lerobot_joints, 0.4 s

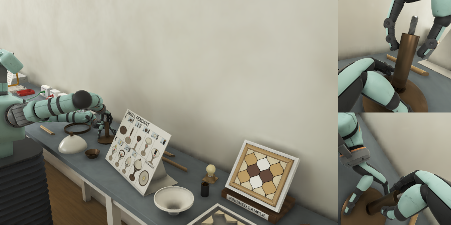R joints 104 76 -101 113 -125 49 -138, 537 -211 107, 0 0 -100, 95 31 0, 30, tips 13 18 104, 18 60 105, 3 60 105. L joints 65 3 -45 52 102 -40 19, 537 -211 27, -38 -76 -53, -86 50 -10, 81, tips 12 12 102, 18 -89 104, 4 -90 105. Torso joints 227. Base. Camera -415 -1763 845, 65 68 -35, 72 -69 0
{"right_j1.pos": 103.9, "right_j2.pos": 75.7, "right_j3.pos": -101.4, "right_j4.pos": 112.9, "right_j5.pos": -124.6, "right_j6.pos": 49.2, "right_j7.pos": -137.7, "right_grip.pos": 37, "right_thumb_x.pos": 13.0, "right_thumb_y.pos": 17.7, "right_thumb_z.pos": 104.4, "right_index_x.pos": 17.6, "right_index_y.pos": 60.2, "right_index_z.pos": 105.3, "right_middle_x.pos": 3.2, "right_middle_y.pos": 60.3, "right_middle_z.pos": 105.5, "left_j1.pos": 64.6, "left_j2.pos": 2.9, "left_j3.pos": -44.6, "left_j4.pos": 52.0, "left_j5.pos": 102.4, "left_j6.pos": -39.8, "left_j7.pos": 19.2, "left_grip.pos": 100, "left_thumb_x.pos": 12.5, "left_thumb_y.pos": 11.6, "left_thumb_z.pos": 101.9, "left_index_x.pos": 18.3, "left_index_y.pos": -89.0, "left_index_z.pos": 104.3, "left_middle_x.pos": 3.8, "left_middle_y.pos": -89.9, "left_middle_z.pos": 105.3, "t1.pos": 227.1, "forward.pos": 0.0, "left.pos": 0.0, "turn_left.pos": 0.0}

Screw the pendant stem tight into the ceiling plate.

{"right_j1.pos": 103.8, "right_j2.pos": 75.7, "right_j3.pos": -101.4, "right_j4.pos": 112.9, "right_j5.pos": -124.5, "right_j6.pos": 49.1, "right_j7.pos": -137.8, "right_grip.pos": 31, "right_thumb_x.pos": 13.0, "right_thumb_y.pos": 21.7, "right_thumb_z.pos": 104.4, "right_index_x.pos": 17.6, "right_index_y.pos": 56.2, "right_index_z.pos": 105.3, "right_middle_x.pos": 3.2, "right_middle_y.pos": 56.3, "right_middle_z.pos": 105.5, "left_j1.pos": 64.5, "left_j2.pos": 2.5, "left_j3.pos": -44.6, "left_j4.pos": 51.2, "left_j5.pos": 102.7, "left_j6.pos": -40.3, "left_j7.pos": 18.6, "left_grip.pos": 91, "left_thumb_x.pos": 12.0, "left_thumb_y.pos": 5.4, "left_thumb_z.pos": 102.3, "left_index_x.pos": 18.2, "left_index_y.pos": -89.1, "left_index_z.pos": 104.6, "left_middle_x.pos": 0.7, "left_middle_y.pos": -73.4, "left_middle_z.pos": 106.2, "t1.pos": 226.8, "forward.pos": 0.0, "left.pos": -0.1, "turn_left.pos": 0.0}
